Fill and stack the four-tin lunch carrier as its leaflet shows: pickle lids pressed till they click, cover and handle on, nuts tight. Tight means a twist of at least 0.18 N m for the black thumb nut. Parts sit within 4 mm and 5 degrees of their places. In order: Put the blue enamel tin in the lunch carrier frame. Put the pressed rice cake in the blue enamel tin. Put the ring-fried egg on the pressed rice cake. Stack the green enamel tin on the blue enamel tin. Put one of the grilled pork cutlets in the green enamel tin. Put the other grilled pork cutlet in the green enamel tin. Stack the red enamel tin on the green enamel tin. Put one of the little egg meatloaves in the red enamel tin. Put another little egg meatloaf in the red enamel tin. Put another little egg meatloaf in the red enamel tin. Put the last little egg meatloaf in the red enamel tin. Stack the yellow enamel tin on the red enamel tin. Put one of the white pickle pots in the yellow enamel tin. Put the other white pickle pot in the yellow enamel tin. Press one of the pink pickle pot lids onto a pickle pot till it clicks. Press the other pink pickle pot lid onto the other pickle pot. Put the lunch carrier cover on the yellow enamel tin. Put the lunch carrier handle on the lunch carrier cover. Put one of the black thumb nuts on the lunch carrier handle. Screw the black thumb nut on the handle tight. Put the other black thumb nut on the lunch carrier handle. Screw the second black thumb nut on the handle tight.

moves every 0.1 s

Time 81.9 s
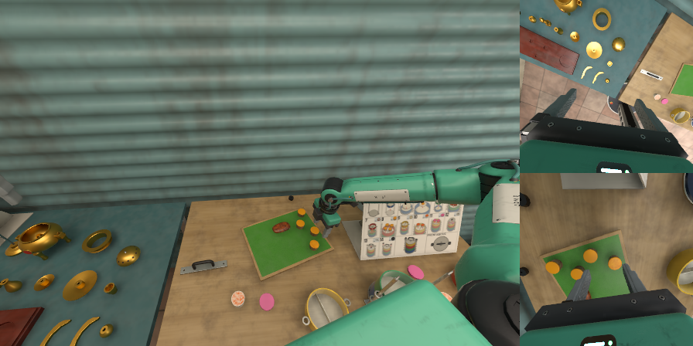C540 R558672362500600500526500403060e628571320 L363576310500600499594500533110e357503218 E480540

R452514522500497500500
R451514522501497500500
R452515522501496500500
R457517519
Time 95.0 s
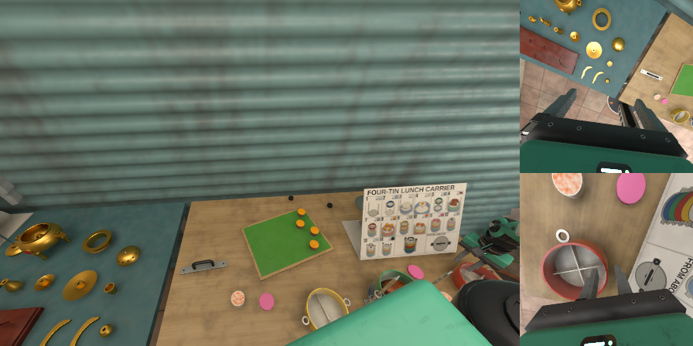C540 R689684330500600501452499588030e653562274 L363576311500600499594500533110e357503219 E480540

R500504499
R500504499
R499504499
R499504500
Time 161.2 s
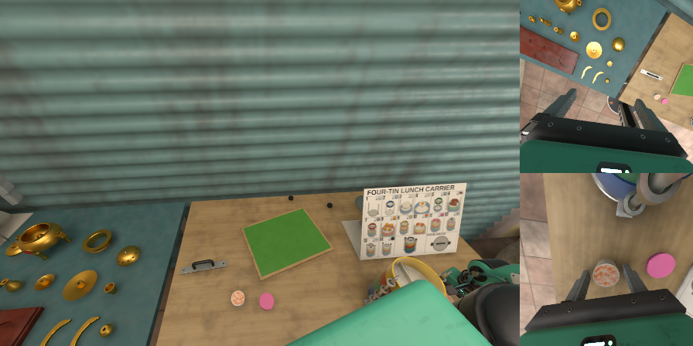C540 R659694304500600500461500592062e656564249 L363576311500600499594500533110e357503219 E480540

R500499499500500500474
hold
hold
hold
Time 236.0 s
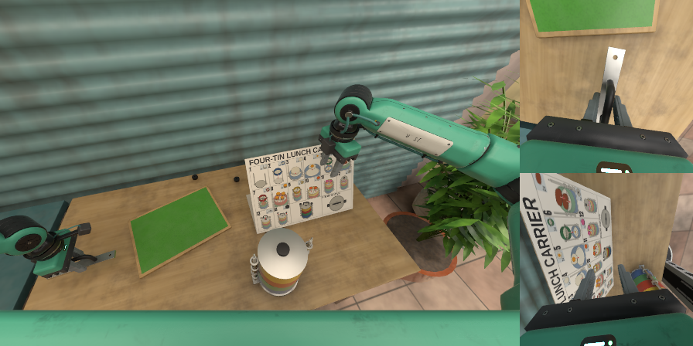C548 R553612352500600500537500407043e632571302 L365660298499600500534500406025e338541236 E500548

L556479511500501500500
L556479511
L556479511500501499500
L557479509
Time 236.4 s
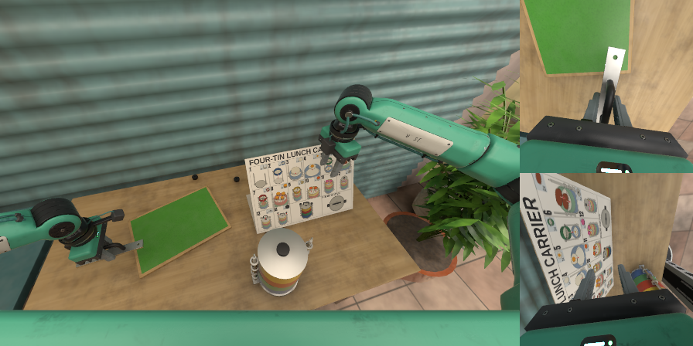C548 R553612352500600500537500407043e632571302 L390651303500600500532500405025e337556238 E500548

L556479508
L556479507500501500500
L556479505
L557479503500501500500
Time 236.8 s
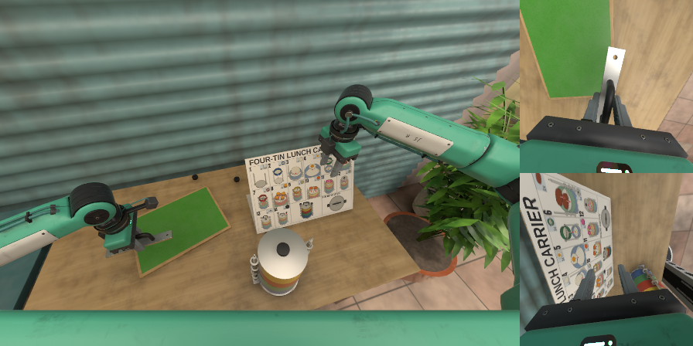C548 R553612352500600500537500407043e632571302 L414642306500600500531500405025e342587248 E500548

L557479502e533555552
L558478500500501500500e533531562
L557478499e532509568
L557479497500501500500e534495571
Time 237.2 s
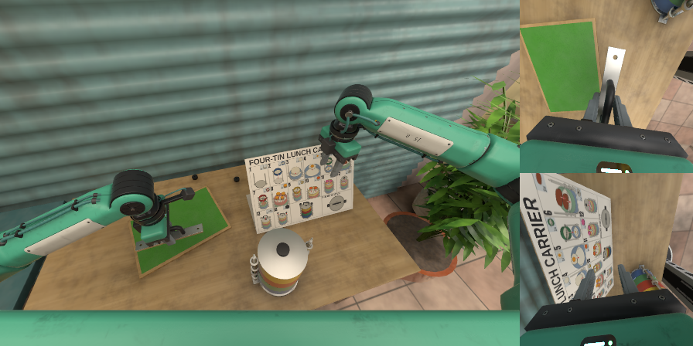C548 R553612352500600500537500407043e632571302 L439633307499600501530501405025e356602274 E500548

L556479495e537486570
L556478493499501499500e541477568
L557479491499501499500e545467566
L555480489e549458561
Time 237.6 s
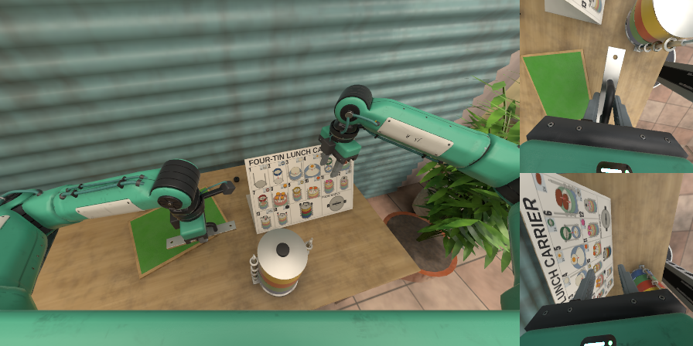C548 R553613351500600500537500407043e632571302 L464624304499600501529501404025e376592305 E500548

L555479488499501499500e553450555
L555479488499501499500e558455546
L556479488e563458537
L556481487e563469528
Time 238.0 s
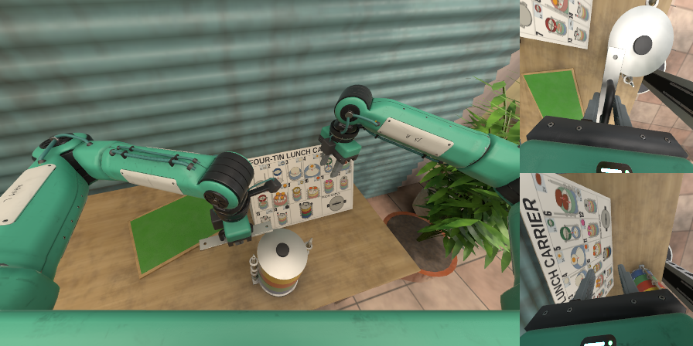C548 R553613351500600500537500407043e631571302 L488615299499600501528501404025e402572326 E500548

L556483487499501499500e562482521
L551492489
L542504491
L527512493
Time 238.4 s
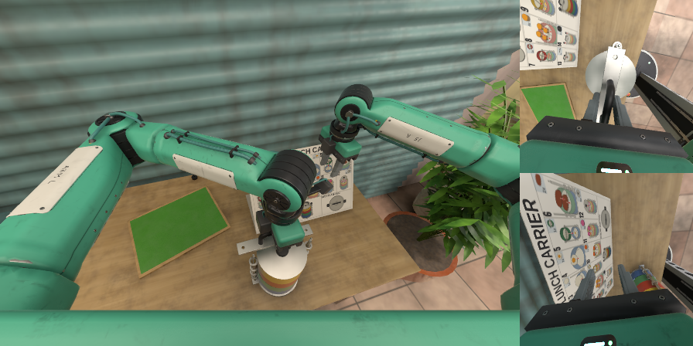C548 R553612351500600500537500407043e631571302 L510612295498600500527501404025e428567333 E500548

L512515496
L503511499500500498500
L499505499
hold
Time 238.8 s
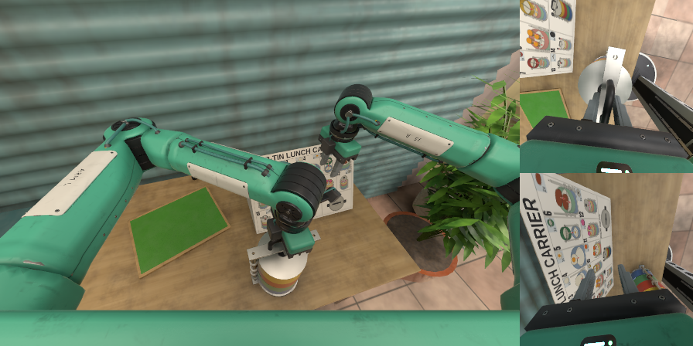C548 R553612351500600500537500407043e631571302 L514617294500600500527500404025e431570332 E500548

hold
L500499499
hold
hold
hold
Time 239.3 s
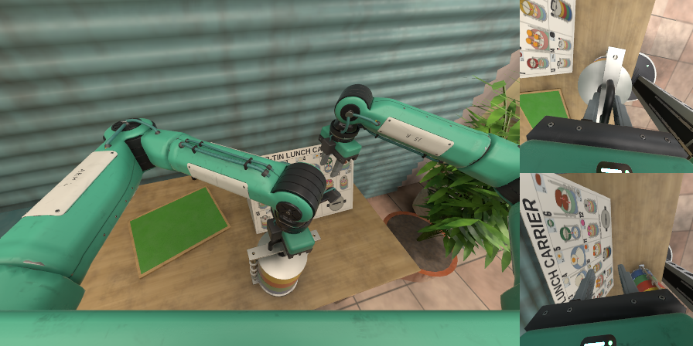C548 R553612351500600500537500407043e631571302 L514617294500600500527500404025e431570332 E500548

hold
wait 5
L497499498
hold
hold
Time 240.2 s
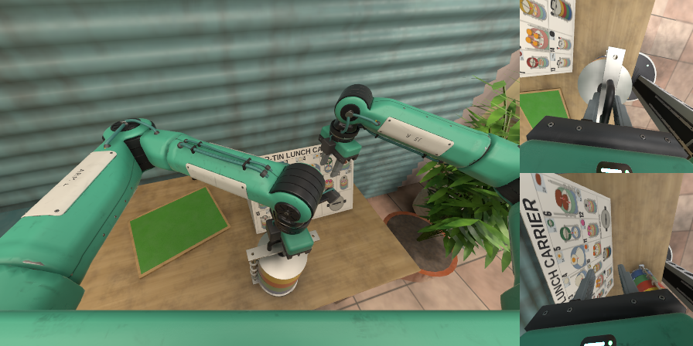C548 R553612351500600500537500407043e631571302 L514617294500600500527500404025e431570332 E500548

hold
L498502501
L498506502
L498507501499501500500
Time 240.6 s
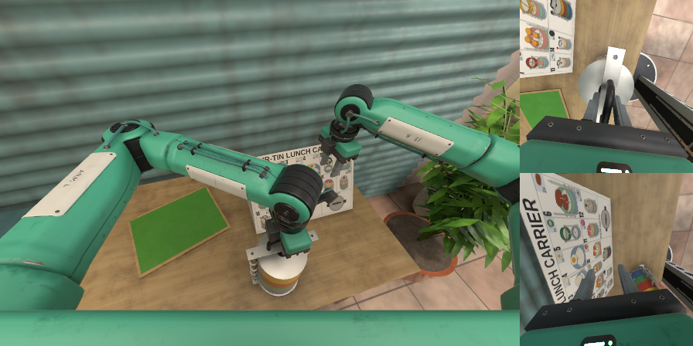C548 R553612351500600500537500407043e631571302 L513619295500600500527500404025e430571332 E500548

L499507500
L499506499500500500500
L499504498
L499504498
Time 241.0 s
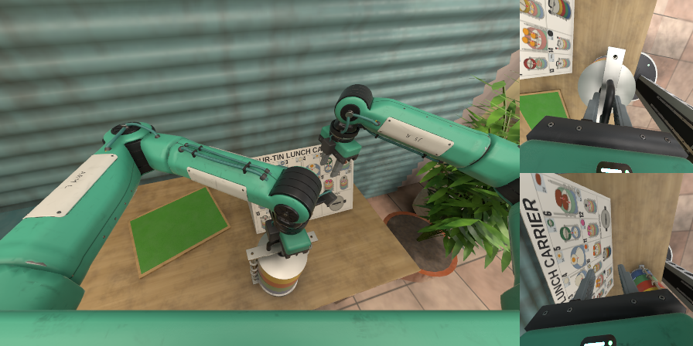C548 R553612351500600500537500407043e631571302 L513621295500600500526500404025e430573332 E500548

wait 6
L499503498
L498502498
L499502499
hold
L500501499
L500502498
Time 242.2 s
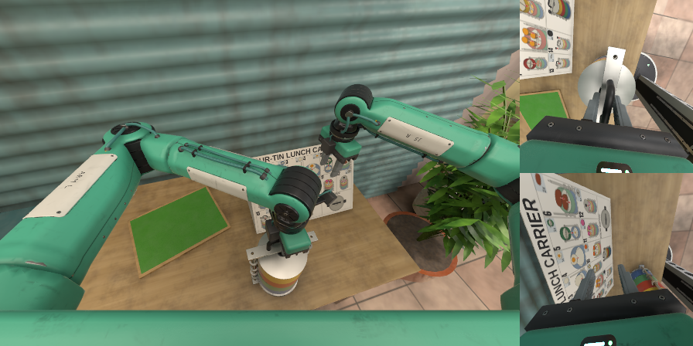C548 R553612351500600500537500407043e631571302 L513621295500600499526500404025e430573332 E500548

hold
L499502497
hold
L498501496
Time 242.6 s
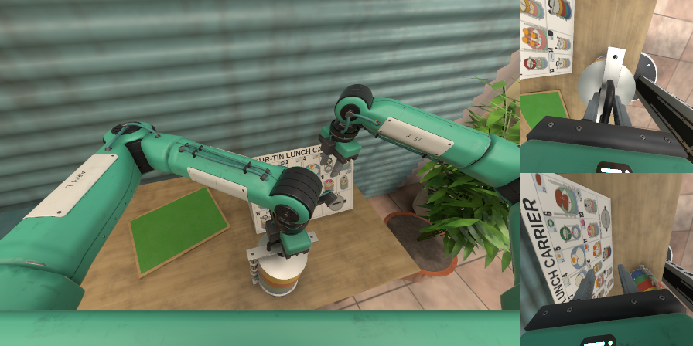C548 R553612351500600500537500407043e631571302 L513621295500600500526500404025e430572332 E500548

hold
L497502498
L497502500
L497502501
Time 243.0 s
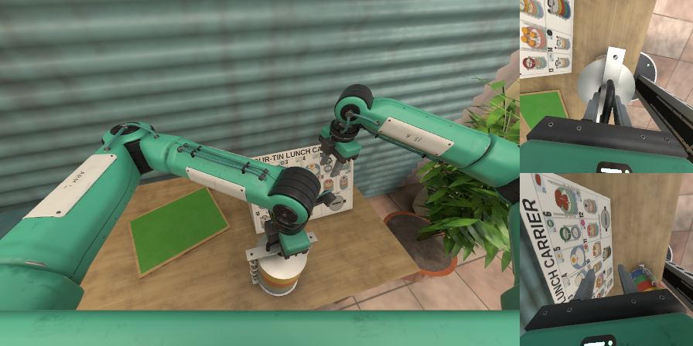C548 R553612351500600500537500407043e631571302 L513621295500600499526499404025e429573332 E500548

hold
L498502502
L500502502
hold
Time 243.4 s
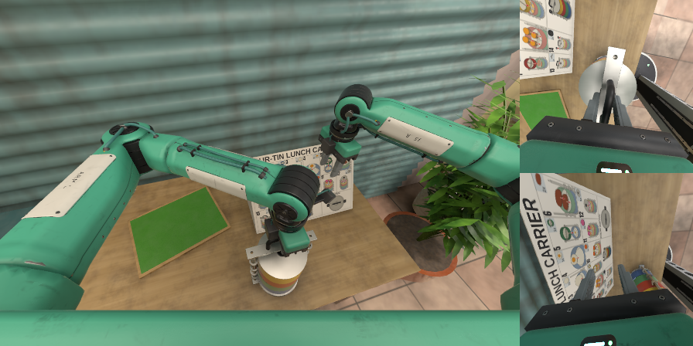C548 R553612351500600500537500407043e631571302 L513621296500600499526499404025e429573332 E500548

L501502499
L502502499
L502502498
L502502497
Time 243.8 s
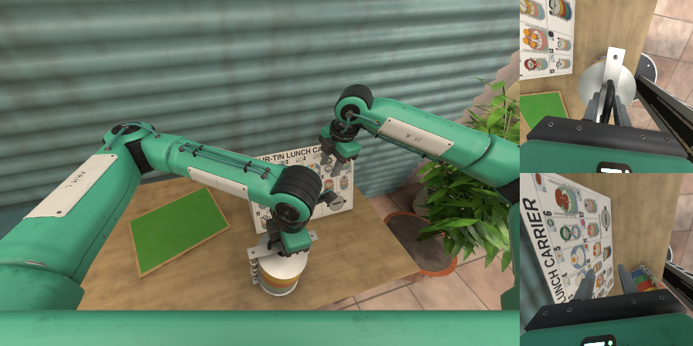C548 R553612351500600500537500407043e631571302 L514621296500600500527500404025e430573332 E500548

L501502496
L499502496
L499500499
L499499500
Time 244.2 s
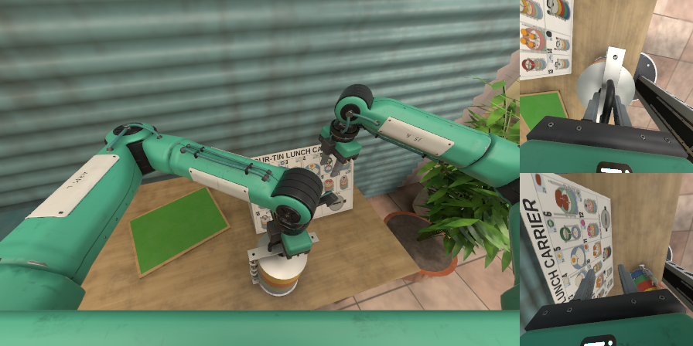C548 R553612351500600500537500407043e631571302 L514621295500600499526499404025e430573332 E500548

L499500500500499499500
L499502499
L499502499
L499502499
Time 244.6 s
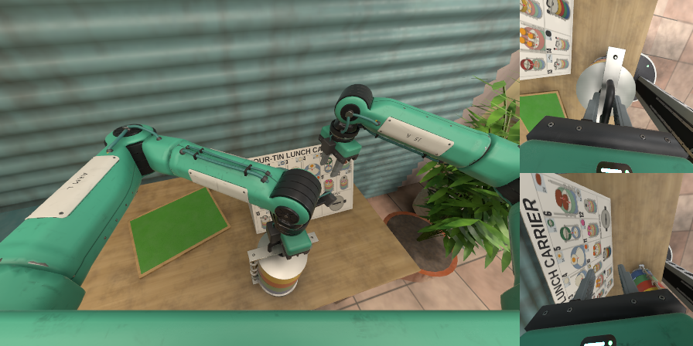C548 R553612351500600500537500407043e631571302 L514622295500600499527499404025e430574332 E500548

L500502499
L499502499
L499501499500499499500
L500502499
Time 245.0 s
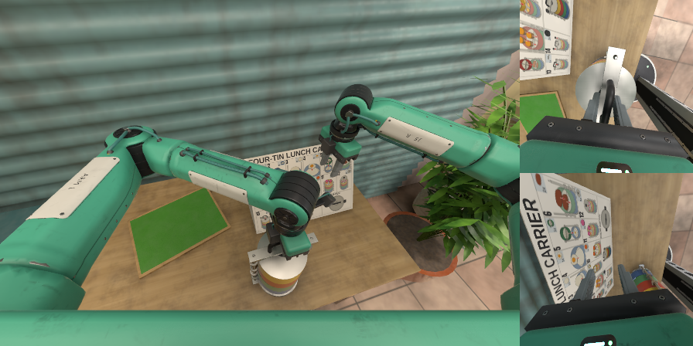C548 R553612351500600500537500407043e631571302 L514624295501600499528499404025e429575332 E500548

L499502499
L500502499
L499502499500500499500
L499502499
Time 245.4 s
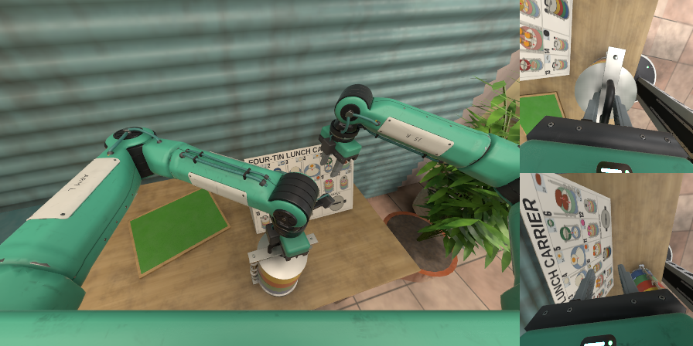C548 R553612351500600500537500407043e631571302 L514625295502600499527499404025e429576331 E500548

hold
L500502499
hold
L499502499
L499503499500500500500
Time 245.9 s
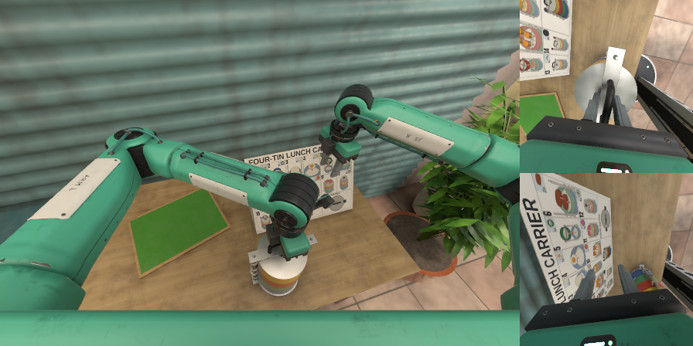C548 R553612351500600500537500407043e631571302 L514625295501600499528499404025e429576332 E500548

hold
hold
L499502498
hold
R499499499 L499499499
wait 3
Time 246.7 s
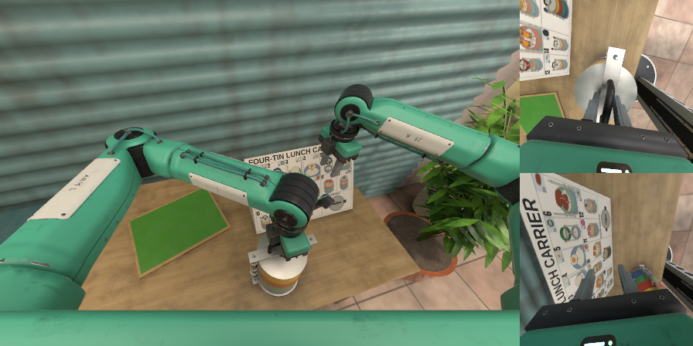C548 R553612351500600500537500407043e631571302 L514625295501600499527499404025e429576331 E500548

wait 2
L499498499501500500500
L499498499501501501500
L499498499
hold
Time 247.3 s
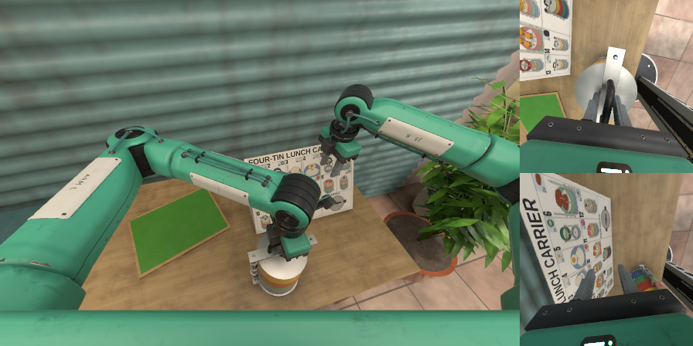C548 R553612351500600500537500407043e631571302 L514625295500600500527500404025e430575332 E500548

hold
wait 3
L498500499
hold
L499500499500500500511
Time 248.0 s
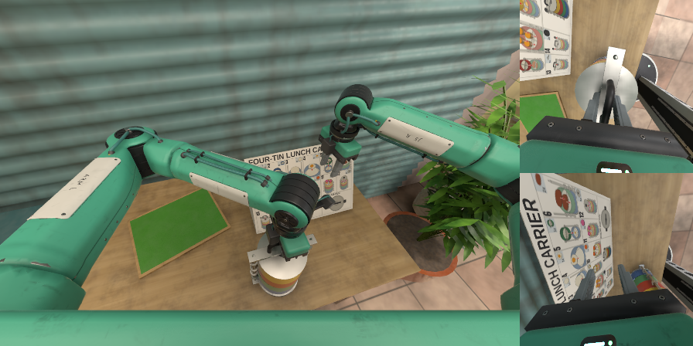C548 R553612351500600500537500407043e631571302 L514625295500600500527500404027e429575332 E500548

hold
hold
hold
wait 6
L499492499
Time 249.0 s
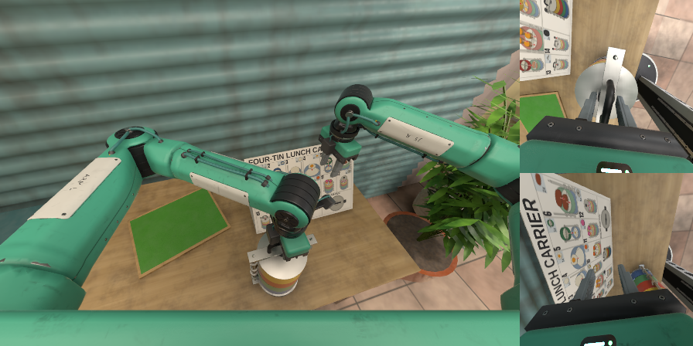C548 R553612351500600500537500407043e631571302 L514625295500600500527500404036e430575332 E500548

L499484499
L498476499
L498468501500498500500
L495463509500493500500
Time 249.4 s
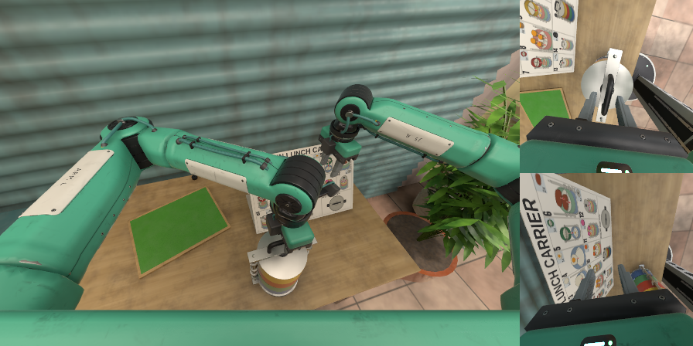C548 R553612351500600500537500407043e631571302 L513613296500600500529500404036e430570332 E500548

L490463520500487500500
L484473534500480500500
L479484546500473500508
L476493552500469500500
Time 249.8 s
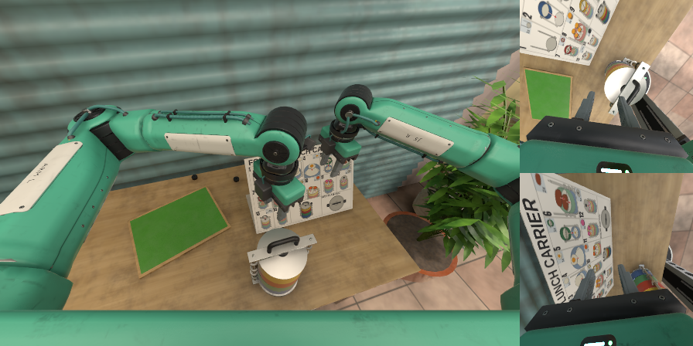C548 R553612351500600500537500407043e631571302 L507603313500600499560499420044e419563332 E500548

L476499553500468500500
L476502553501468500500
L476503553501468500500
L476503553501468500500
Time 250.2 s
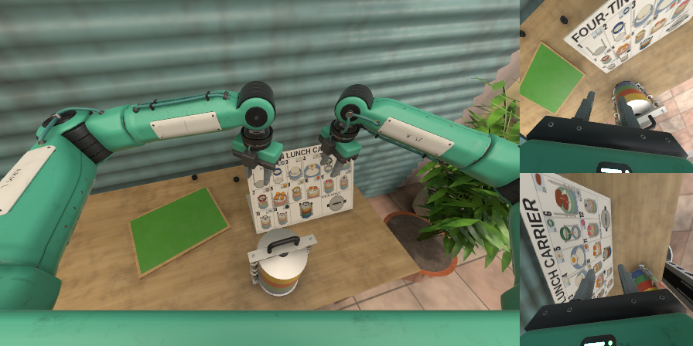C548 R553612351500600500537500407043e631571302 L496604337500600499591500458044e407563329 E500548

L476502554501468500500e485498495
L476502554501468500500e491497497
L477502553501469500500e494498498
L477502552501469500500
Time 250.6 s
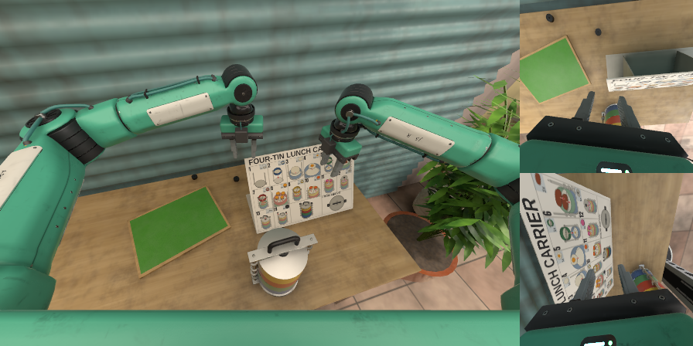C548 R553612351500600500537500407043e631571302 L486605362500600499600500506044e402562327 E500548

L477502553501468500500
L479507550501470500500
L481513545501473500500
L484526538501477500500
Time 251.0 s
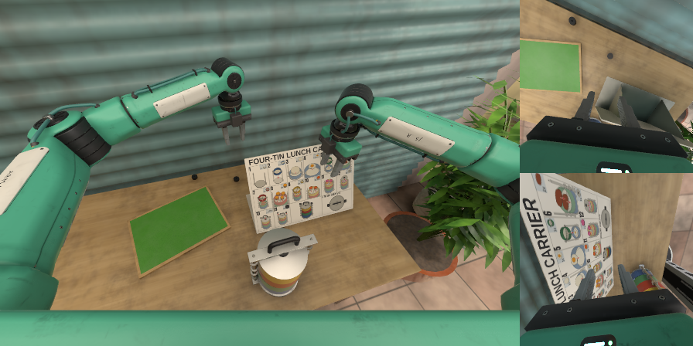C548 R553612351500600500537500407043e631571302 L477610384500600499587501549044e404563327 E500548

L487540531501481500500e509516501
L490551523501486500500e511522501
L493556516501490500500e511526500
L496558510501494500500e512529499
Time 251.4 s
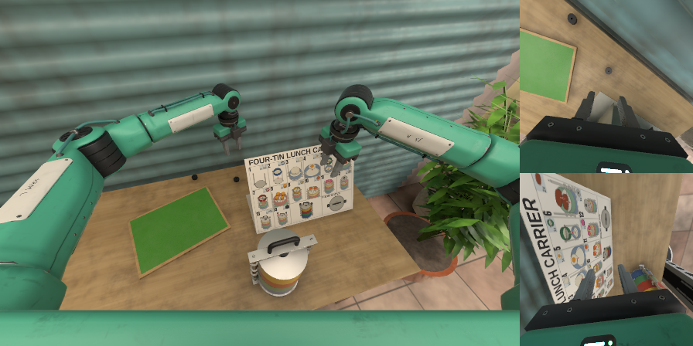C548 R553612351500600500537500407043e631571302 L473633393500600499575501566044e407573328 E500548

L498558507502496500500e513528499
L499558505501497500500e514527497
L499559503501498500500e517530497
L501555501e517528496
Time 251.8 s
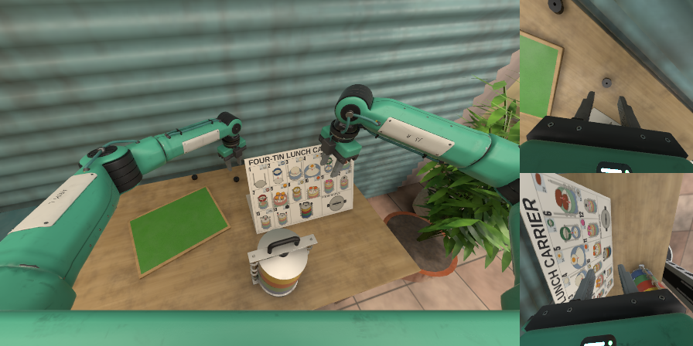C548 R553612351500600500537500407043e631571302 L472659396500600499572501569044e412585326 E500548

L501547499e517523497
L501533498
L500519499
L500509499
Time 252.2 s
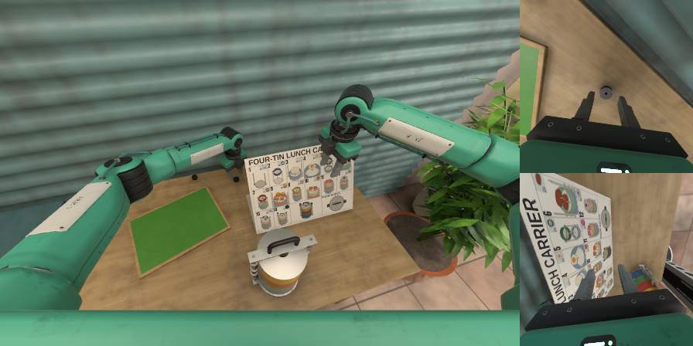C548 R553612351500600500537500407043e631571302 L472672396500600500572500569044e417592325 E500548

hold
hold
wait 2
L500500498
L500502498
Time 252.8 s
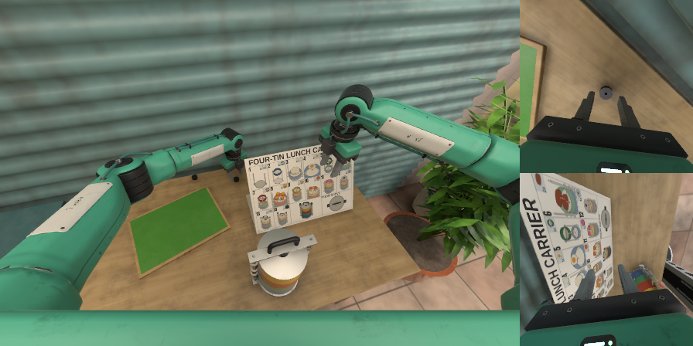C548 R553612351500600500537500407043e631571302 L472673396500600500572500569044e417593325 E500548

L499504498500499499500
L499505498
L499505499
L499504499
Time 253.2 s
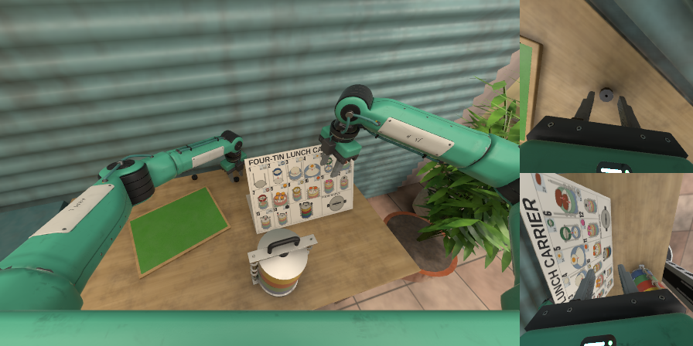C548 R553612351500600500537500407043e631571302 L472676396501600500572500570044e418594324 E500548

L499504499
L499504499
L500504498
L499504498
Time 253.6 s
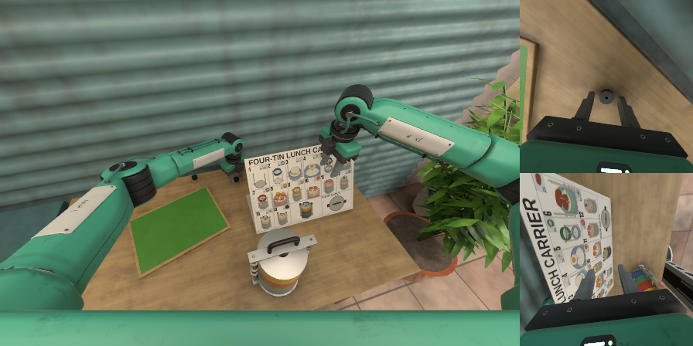C548 R553612351500600500537500407043e631571302 L472678396500600500572500570044e418595324 E500548

L499502499
hold
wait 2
L499499499500500500468
hold
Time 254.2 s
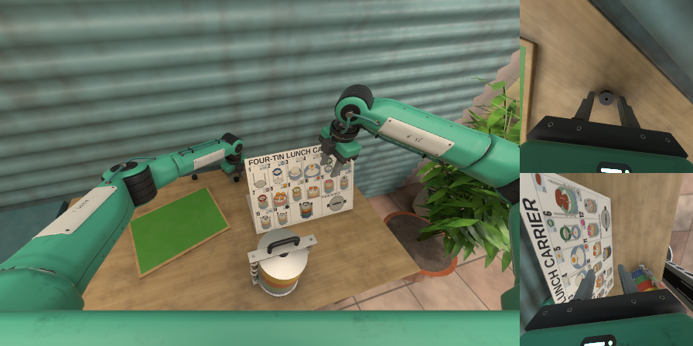C548 R553612351500600500537500407043e631571302 L472678396500600500572500570044e419596324 E500548

hold
hold
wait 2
L500495498
L500488498
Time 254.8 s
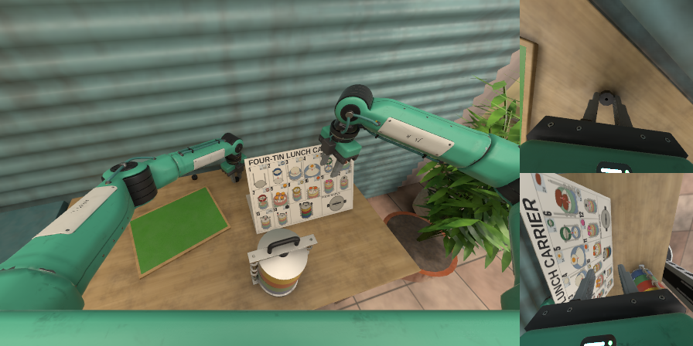C548 R553612351500600500537500407043e631571302 L472678396500600500572500570026e418596324 E500548

L499476499
L499461499e491481505
L500449498e488474506
L500441497
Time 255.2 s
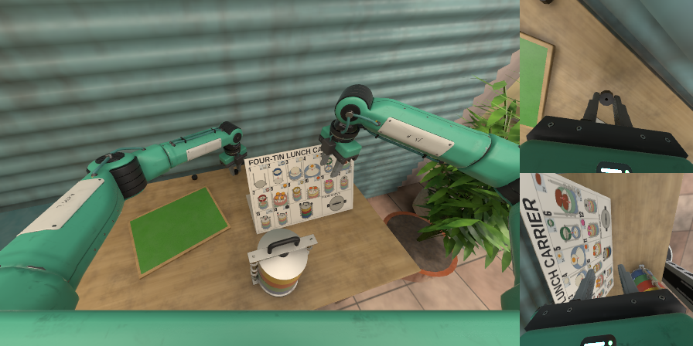C548 R553612351500600500537500407043e631571302 L472662396500600501572499570026e413588326 E500548

L501439495
L502438494
L503439493e495471505
L504438491
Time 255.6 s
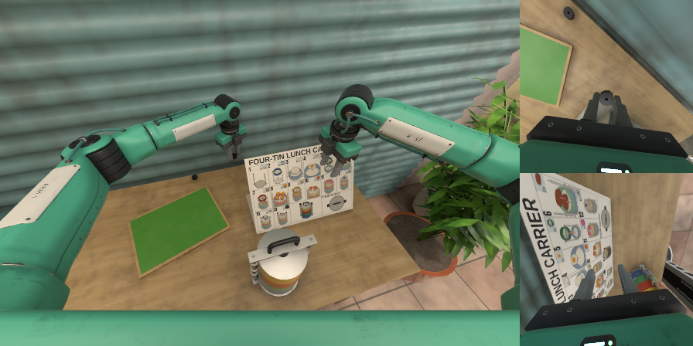C548 R553612351500600500537500407043e631571302 L473635394501600500572499570026e408576327 E500548

L507439487
L509441484
L513445478e502476503
L518451470e502478502
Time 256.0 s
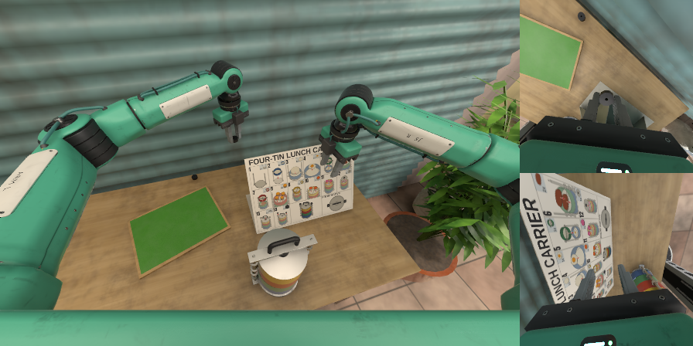C548 R553612351500600500537500407043e631571302 L478609387501600500572499570026e406564328 E500548

L523466462e502486501
L528484454e505495502
L530499451499499500500
L531507449
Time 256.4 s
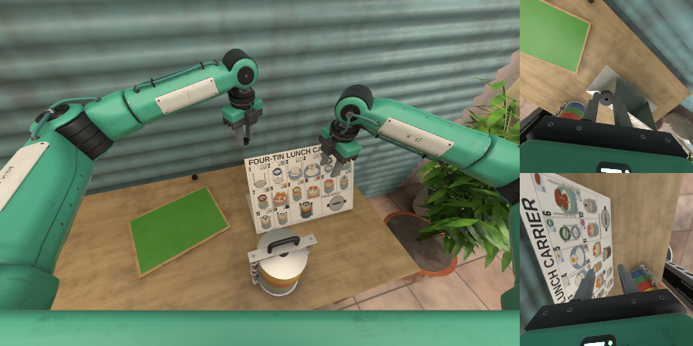C548 R553612351500600500537500407043e631571302 L489601368500600500571500570026e407561329 E500548

L532509448
L532510447
L532510447e521506505
L532510448
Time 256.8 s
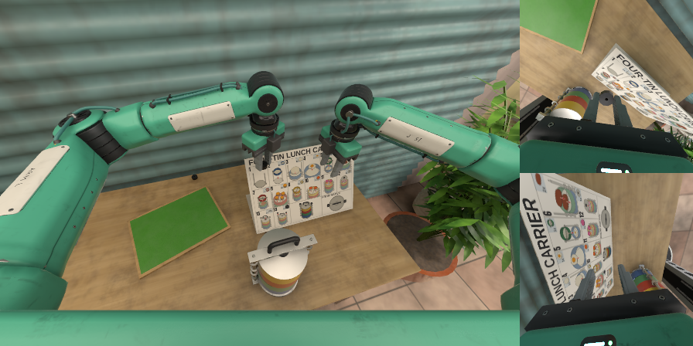C548 R553612351500600500537500407043e631571302 L504605345500600500571500570026e414564330 E500548

L532510449500499499500
L532510448
L532510447
L531510448
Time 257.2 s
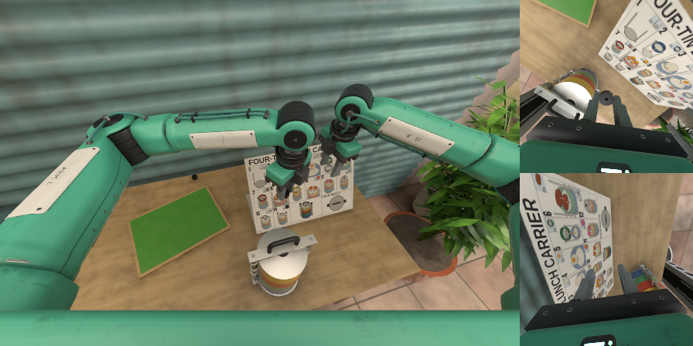C548 R553612351500600500537500407043e631571302 L518609323500600500571499571026e427568332 E500548

L530509450
L528508454499499500500
L522507463
L514504475
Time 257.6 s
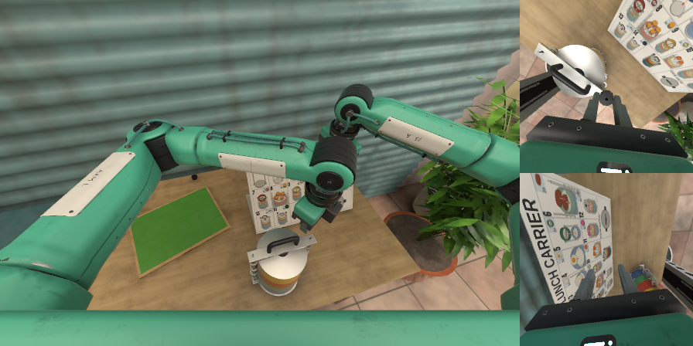C548 R553612351500600500537500407043e631571302 L530613303500600500570500572026e443571332 E500548

L506501486
L501500494
hold
hold
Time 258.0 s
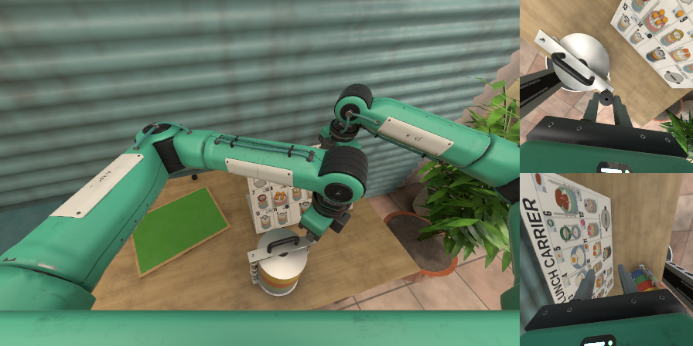C548 R553612351500600500537500407043e631571302 L532614300500600499570500571026e447572332 E500548

hold
hold
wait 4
L499505499501500500500
L499511500e497502500
